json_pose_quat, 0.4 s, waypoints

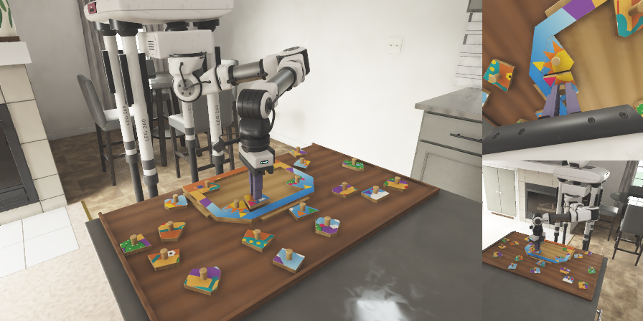R 704 -69 970, 0 0 -100, -96 27 1, 12. Base. Camera 1248 -471 1358, -76 51 -40, 57 82 -4
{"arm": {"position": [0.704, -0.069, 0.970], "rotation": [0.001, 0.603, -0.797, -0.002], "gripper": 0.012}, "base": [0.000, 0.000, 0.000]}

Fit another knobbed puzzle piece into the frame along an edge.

{"arm": {"position": [0.704, -0.068, 0.969], "rotation": [0.000, 0.605, -0.796, -0.003], "gripper": 0.008}, "base": [0.000, 0.001, -0.001]}
